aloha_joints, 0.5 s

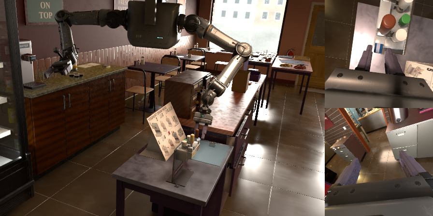R joints -8 90 -41 122 37 -17 -98, 497 -400 502, 96 14 -24, 9 -97 -22, 94. L joints 13 70 -62 104 -14 -27 -102, 393 375 221, 46 -10 -88, -20 -98 0, 33. Torso joints 745. Base. Camera 1877 451 860, -93 -18 -32, -21 98 6
[0.233, 1.228, -1.088, 1.810, -0.250, -0.469, -1.773, 0.35, -0.146, 1.568, -0.720, 2.124, 0.646, -0.305, -1.704, 1.00, 0.745, 0.000, 0.000, 0.000]

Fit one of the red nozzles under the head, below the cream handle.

[0.056, 1.218, -1.168, 1.907, 0.108, -0.629, -1.807, 0.57, -0.146, 1.569, -0.720, 2.124, 0.646, -0.306, -1.703, 1.00, 0.745, 0.000, 0.000, 0.000]
